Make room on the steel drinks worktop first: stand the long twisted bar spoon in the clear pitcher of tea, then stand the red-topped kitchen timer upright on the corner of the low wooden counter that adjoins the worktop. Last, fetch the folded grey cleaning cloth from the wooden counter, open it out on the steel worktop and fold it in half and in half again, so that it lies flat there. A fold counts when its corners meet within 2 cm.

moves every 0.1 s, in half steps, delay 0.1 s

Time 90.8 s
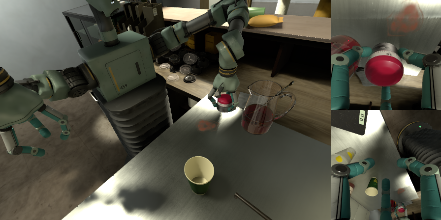C542 R418567308501600500524500597047t500468647i527516646m473516646e354536322 L544622380500600500400500507056t500533646i532481646m467481646e565548446

L529496588500484500500
L544498627500476500500
L548498641500474500500t500490497m516507495
L548504645500474500500e501558653
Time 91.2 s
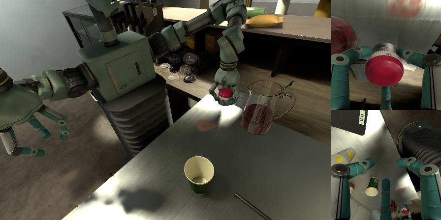C542 R418567308501600500524499597047t500468647i527516646m473516646e354536322 L549622396500600500400500497056t500533646i532481646m467481646e566551463

L544508642500474500500e494578652
L544514642500474500500e483592648
L543518641502474499500e473600644
L542524641502474499500
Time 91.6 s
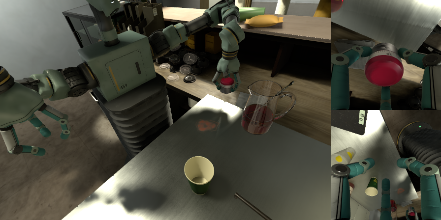C542 R418567308501600500524500597047t500468647i527516646m473516646e354536322 L557625418500600499401500483056t500533646i532481646m468481646e564564488

L539528640502476499500
L538540639502474499500
L537552630502476499500
L533572608502480499500
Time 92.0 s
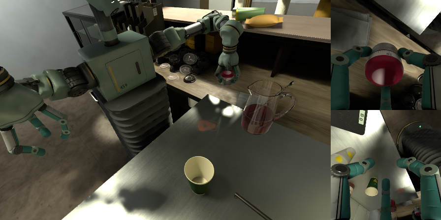C542 R418567309501600500524500597047t500468647i527516646m473516646e355536322 L563631439500600499405500469056t500533646i532481646m468481646e555582509

L529588584
L523604556
L517610534i484507495e481502522
L513610520e495482509
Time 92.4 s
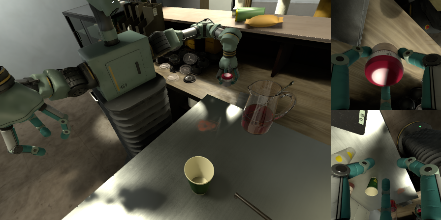C542 R418567309501600500524500597047t500468647i527516646m473516646e355536322 L568646450500600500406500465056t500533646i532481646m468481646e547590517

L509602511e505476498
L505578506e511478491
L502554504
L499536503
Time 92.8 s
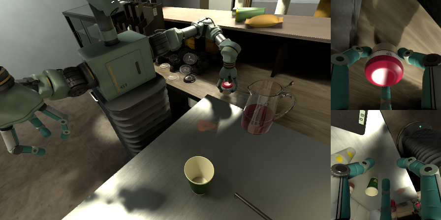C542 R418567308501600500524500597047t500468647i527516646m473516646e355536322 L569661451500600501406500465056t500533646i532481646m468481646e548586517

L496528502
L496518502
hold
hold
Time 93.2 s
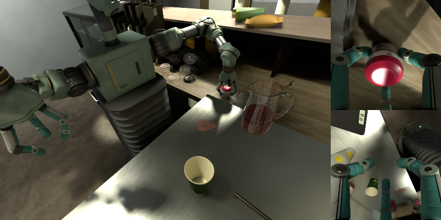C542 R418567309501600500524500597047t500468647i527516646m473516646e355536322 L569665452500600500406500465056t500533646i532481646m468481646e549586516

hold
hold
hold
hold
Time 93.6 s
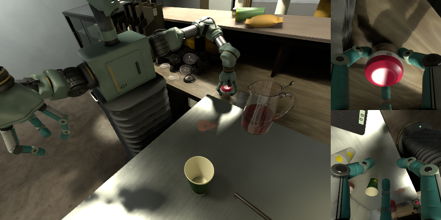C542 R418567309501600500524500597047t500468647i527516646m473516646e355536322 L569665452500600500406500465056t500533646i532481646m468481646e549586516

L499496498
hold
hold
hold
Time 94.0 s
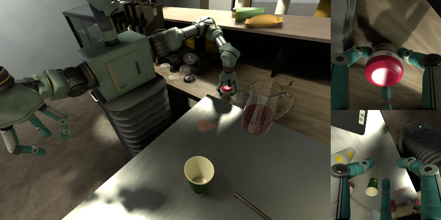C542 R418567309501600500524500597047t500468647i527516646m473516646e355536322 L569665451500600500406500465056t500533646i532481646m468481646e549586516

hold
L498494501t500495499i491503498m508504498
L498492501t500500501i499500500m501500500e504490498
Lt500502500i501499500m499499500
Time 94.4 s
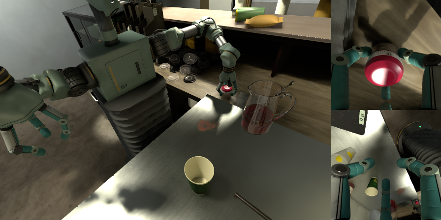C542 R418567309501600500524500597047t500468647i527516646m473516646e355536322 L569665451500600500406500465058t500534647i533481647m467481646e549586516

L496490502t500503500i502499500m498499500
L496468500t500504499i503498500m497498500
L496442502t500509500i507496500m493496500
L498420501t500510500i508496500m493496500
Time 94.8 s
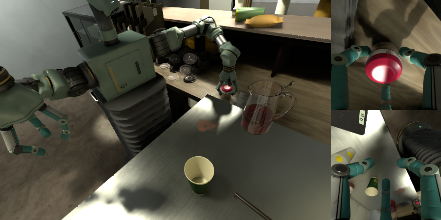C542 R418567308501600500524500597047t500468647i527516646m473516646e355536322 L569661451500600500406500465066t500539646i536479647m464479647e549585517

L498410501t500508500i505498500m496498500
L498408501
L498412501
L496436502
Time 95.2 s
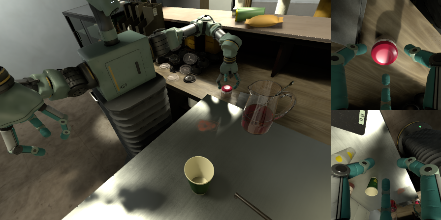C542 R418567309501600500524500597047t500468647i527516646m473516646e355536322 L569647451500600500406500465078t500546646i541477647m459476647e547584518

hold
hold
L498494501
hold
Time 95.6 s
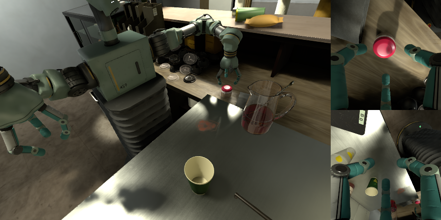C542 R418567308501600500524500597047t500468647i527516646m473516646e355536322 L569643451500600500406500465078t500547646i541477647m459476647e547584518

hold
L518488468t500495500i495502500m504503500
L541482435
L558476406t500495500m504503500
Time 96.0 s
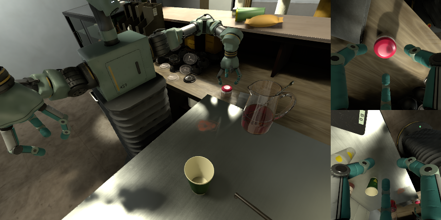C542 R418567309501600500524500597047t500468647i527516646m473516646e355536322 L571642448500600500406500465072t500543646i538478647m462478647e550582515

L563480397500496500500t500495500i496503500m504502500
L558488399500486500500t500499500i499501500m501500500
L549498410500470500500t500492499i490506498m510506498
L543508419499454498500t500498500i497502500m503502500
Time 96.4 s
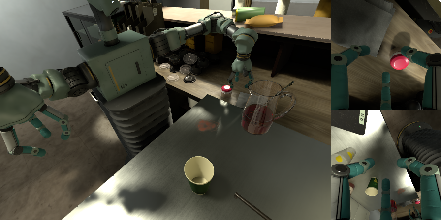C542 R418567308500600500524500597047t500468647i527516646m473516646e355536322 L581640432499600501409500459064t500539646i535480647m465480646e561578499

L537514426499444498500t500491498i489506497m511506497
L536520429499438498500t500502501i502499501m498499501e530490421
L534524430499436498500
L534526430499436498500t500504501
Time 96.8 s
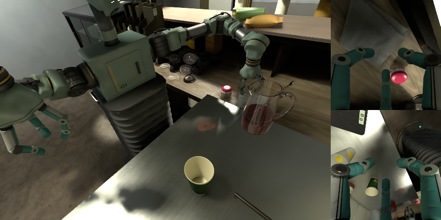C542 R418567309501600500524500597047t500468647i527516646m473516646e354536322 L587644420500600501426500433055t500536647i531483646m470483646e566576487

L531526433499438498500
L522518451499456498500
L512508473497474499500
hold
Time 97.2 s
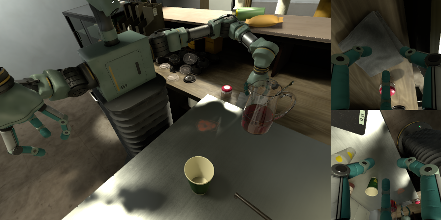C542 R418567308501600500524500597047t500468647i527516646m473516646e354536322 L592647411500600501447501415059t500538647i533481647m467481647e569577477

hold
hold
hold
hold
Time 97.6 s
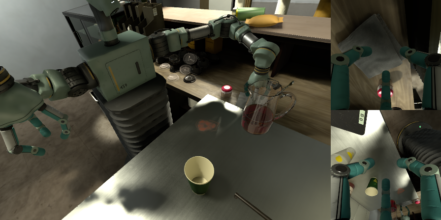C542 R418567309501600500524500597047t500468647i527516646m473516646e354536322 L592647411500600500448500414059t500538647i533481647m467481647e569577477

L496522500502498499500
L493546499
L493566499500496500500
L493570499500494500500
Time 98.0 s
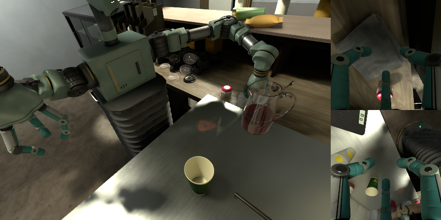C542 R418567308501600500524500597047t500468647i527516646m473516646e354536322 L591653411500600500449501414059t500538647i533481647m467481647e569579476

L493562499
L495552498
L496538500
L498528501
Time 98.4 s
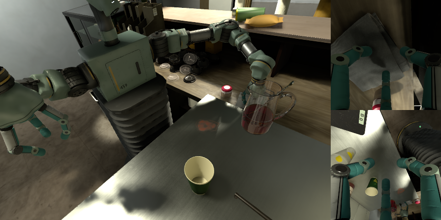C542 R418567308501600500524500597047t500468647i527516646m473516646e354536322 L591662411500600501451500413059t500538647i533481647m467481647e569583475

L498516501
L498508501
hold
Lt500496500i496502500m504502500
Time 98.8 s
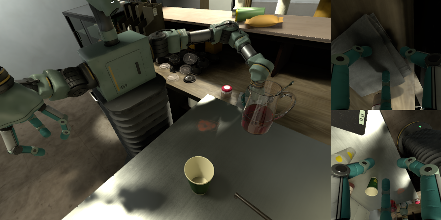C542 R418567309501600500524500597047t500468647i527516646m473516646e354536322 L591665410500600500451500413059t500538647i533481647m467481647e569584474

Lt500495500i495503500m505502500
Lt500495500
Lt500495500i495503500m505502500
Lt500495500i495503500m505503500
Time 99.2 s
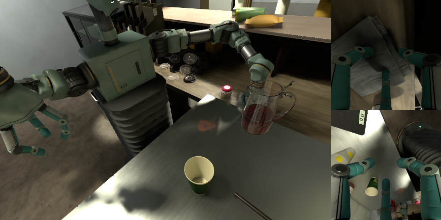C542 R418567308501600500524500597047t500468647i527516646m473516646e354536322 L591665411500600500451501413051t500532647i529483647m471483647e569584474

Lt500495500i495503500
Lt500495500i495503500m505503500
Lt500495500i494503500m505503500
Lt500495500i494503499m505503499
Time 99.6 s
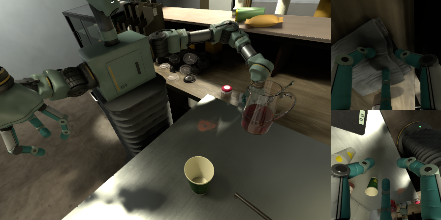C542 R418567308501600500524500597047t500468647i527516646m473516646e354536322 L591665411500600500451501413042t500526647i526485648m474485647e569584474

Lt500495500i493503499m506503499
Lt500495500i493503499m506503499
Lt500495500i494503499
Lt500495500i494503499m505503500
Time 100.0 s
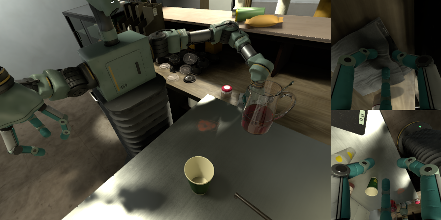C542 R418567308501600500524500597047t500468647i527516646m473516646e355536322 L591665411500600500451501413032t500521647i522487647m478487647e569584474

Lt500495500i494504499m505503500
Lt500495500m505503500
Lt500494499i494504499m506503499
Lt500494499i498501499m506504499
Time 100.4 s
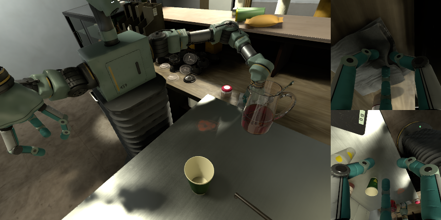C542 R418567308501600500524500597047t500468647i527516646m473516646e354536322 L591665410500600500451501413025t500516647i520489648m481489647e569584474

Lt500494499m506504499
Lt500495500m506503499
Lt500495500m506503499
Lt500495500m506503499
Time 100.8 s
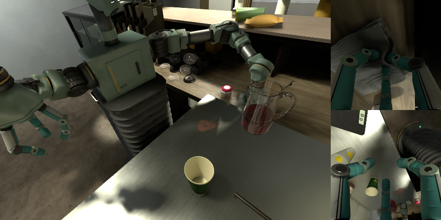C542 R418567308501600500524500597047t500468647i527516646m473516646e354536322 L591665410500600500451500413019t500511647i521488647m484491648e569584474

Lt500494499m504502499
Lt500493499m502501498
Lt500497499m504503498
Lt500488493i484509493m517511491
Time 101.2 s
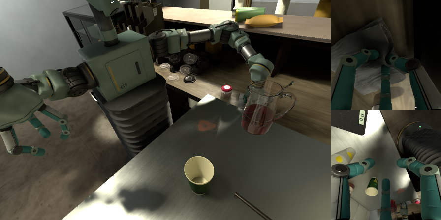C542 R418567308501600500524500597047t500468647i527516646m473516646e354536322 L591664410500600500451500413018t500507648i521488647m484490648e569584474

Lt500479486i473516483m529518481
Lt500473480i466520475m535521471
Lt500475482i473515480m533521473
hold
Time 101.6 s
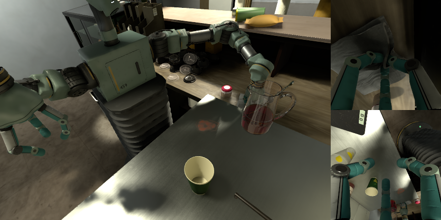C542 R418567308501600500524500597047t500468647i527516646m473516646e354536322 L591665411500600500451500413006t500504645i511494643m488490646e569584474

hold
hold
hold
hold
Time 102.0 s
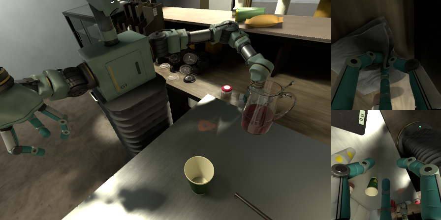C542 R418567308501600500524500597047t500468647i527516646m473516646e354536322 L591665411500600500451500413006t500504645i511494643m488490646e569584474

hold
hold
hold
hold
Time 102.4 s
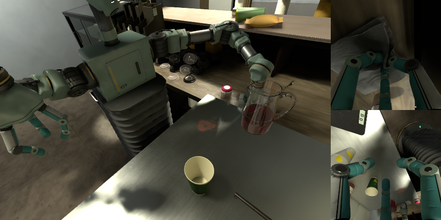C542 R418567308501600500524500597047t500468647i527516646m473516646e355536322 L591665411500600500451500413006t500504645i511494643m488490646e569584474

hold
hold
hold
hold
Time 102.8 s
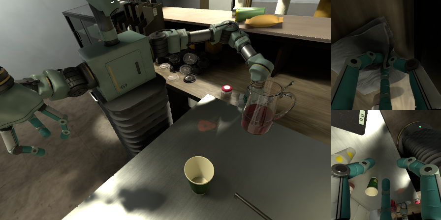C542 R418567308501600500524500597047t500468647i527516646m473516646e355536322 L591665411500600500451500413006t500504645i511494643m488490646e569584474

hold
hold
hold
hold
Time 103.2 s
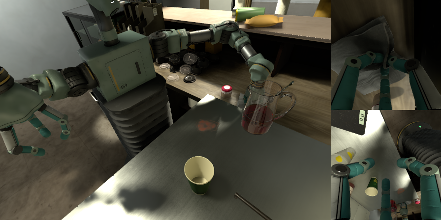C542 R418567308501600500524500597047t500468647i527516646m473516646e354536322 L591665411500600500451500413006t500504645i511494643m488490646e569584474

hold
L498486501
L499472503
L500458504
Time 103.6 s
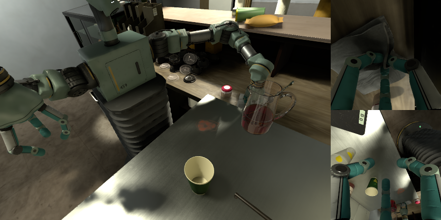C542 R418567308501600500524500597047t500468647i527516646m473516646e354536322 L591663411500600501451500413006t500504645i511494643m488490646e569583474

L503448507
L507432516
L511418526
L515408533
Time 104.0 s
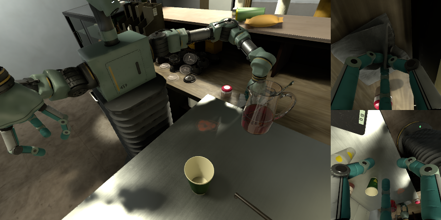C542 R418567308501600500524500597047t500468647i527516646m473516646e354536322 L592654412500600500451500413005t500504645i511494643m488490646e569580477

L516408536
L512430527
hold
hold
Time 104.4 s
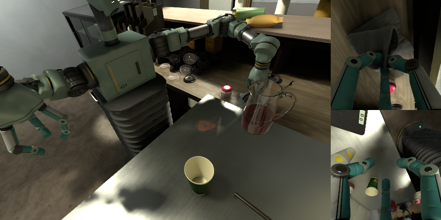C542 R418567309501600500524500597047t500468647i527516646m473516646e354536322 L594643417500600500451500413005t500504645i511494643m488490646e567576482

hold
hold
hold
hold
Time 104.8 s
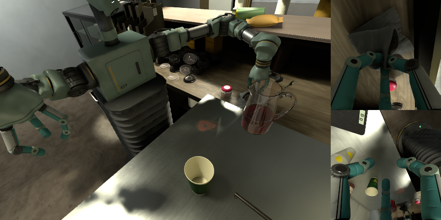C542 R418567308501600500524500597047t500468647i527516646m473516646e354536322 L594642417500600500451500413005t500504645i511494643m488490646e567576482

R496494502 L496492502e501490493
R496482502e505484498 L496482502e502480495
R498466501e505466498 L498464501e502462495
R498446501e506448499 L498446501e502448495
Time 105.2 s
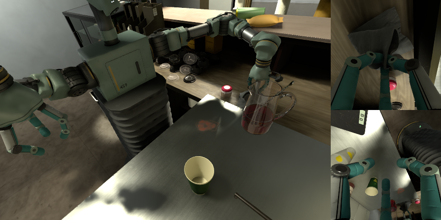C542 R418565308500600500524500597047t500468647i527516646m473516646e355534322 L594640417500600500451500413005t500504645i511494643m488490646e567574482

R498430501e507434501 L498430501e500440496
R496428502e507432501 L498426501e502438495
R496432502e506434499 L498428501e502438495
R496438502e505438498 L498436501e502438495
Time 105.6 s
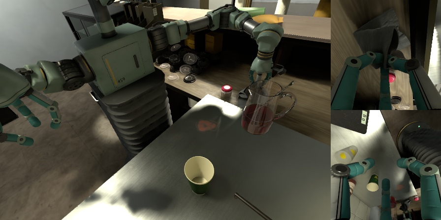C542 R418555308501600500524500597047t500468647i527516646m473516646e355524322 L594630417500600500451500413005t500504645i511494643m488490646e567564482

R496438502e505440498 L498438501e502438495
R496442502e505442498 L498440501e502440495
R496444502e505444496 L496442502e502444495
R496456502e501450493 L496454502e502446495
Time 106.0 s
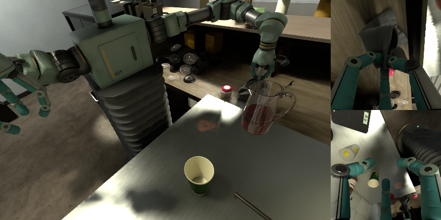C542 R418545308500600500524500597047t500468647i527516646m473516646e355515322 L594620417500600500451500413005t500504645i511494643m488490646e567555482

R496470502e503468492 L496470502
hold
hold
R498498501
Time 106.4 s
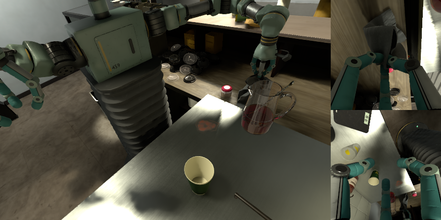C542 R418542309500600500524500597047t500468647i527516646m473516646e354511321 L594617417500600500451500413005t500504645i511494643m489490646e567550482

hold
hold
hold
hold
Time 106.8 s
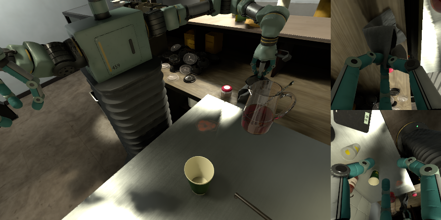C542 R418542309501600500524500597047t500468647i527516646m473516646e354511322 L594617417500600500451500413005t500504645i511494643m489490646e567550482

hold
hold
hold
hold
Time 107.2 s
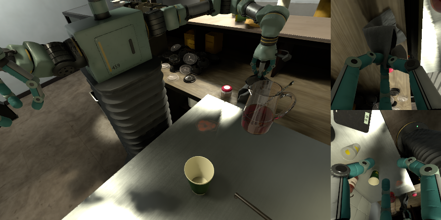C542 R418542308501600500524500597047t500468647i527516646m473516646e354511322 L594617417500600500451500413005t500504645i511494643m489490646e567550482

hold
hold
hold
hold
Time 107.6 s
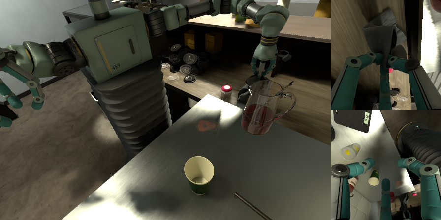C542 R418542309501600500524500597047t500468647i527516646m473516646e354511322 L594617417500600500451500413005t500504645i511494643m489490646e567550482

L485456496
L474416492500502500500
L464380488498504501500
L458368488498506501500
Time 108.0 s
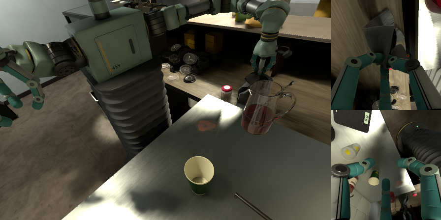C542 R418542309500600500524500597047t500468647i527516646m473516646e354511322 L592608416500600500450500413005t500504645i511494643m489490646e567548482

L450368492500506500500
L443368499500508500500
L432372509500512500500
L422376517500516500500
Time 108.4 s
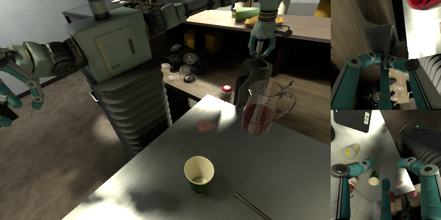C542 R418542308501600500524500597047t500468647i527516646m473516646e354511322 L584588415500600499447500415005t500504645i511494643m488490646e566541483

L410386519500520500500
L397398511500522500500
L389418486500522500500
L383440458503524501500
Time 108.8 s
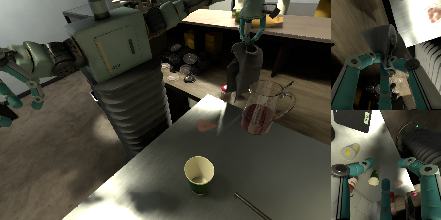C542 R418542309501600500524500597047t500468647i527516646m473516646e355511322 L569571417501600499438500422005t500504645i511494643m488491646e565535484

L382464432503522501500e510456419
L386482413501522502500e510458399
L390496402501520502500
L394506401499518503500
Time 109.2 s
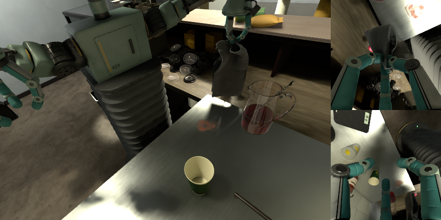C542 R418542308501600500524500597047t500468647i527516646m473516646e355511322 L551567405501600500429500430005t500504645i510494643m488491646e566528470

L402520408498516501500
L413536419498514501500
L430554437
L446568452
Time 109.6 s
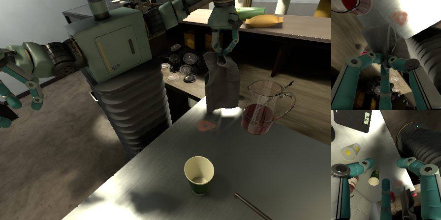C542 R418542308501600500524500597047t500468647i527516646m473516646e355511322 L537572391501600500424501435005t500504645i510494643m488491646e567528453

L455578463
L457584467497500503500
L453590464496500506500
L447594460493500508500
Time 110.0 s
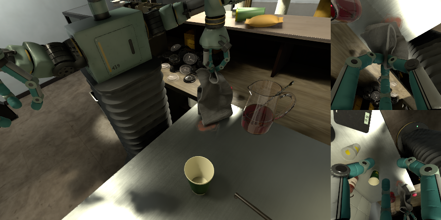C542 R418542308501600500524500597047t500468647i527516646m473516646e354511322 L530585384499600500423499436005t500504645i510494643m488491646e568535443

L443598456491500509500
L440600455490500511500
L439598453490500511500
L439598453490500511500
